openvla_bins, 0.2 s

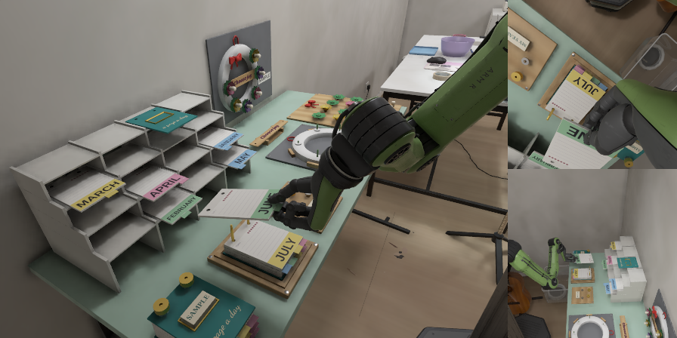R 39 59 565, -81 9 58, 32 90 29, 0, tips 15 41 123, 24 53 125, 6 53 125, -10 43 56. Base. Camera 518, -5 -85 -53

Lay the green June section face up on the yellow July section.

128 128 128 128 128 128 0 128 128 128 128 128 128 128 128 128 128 128 128 128 128 128
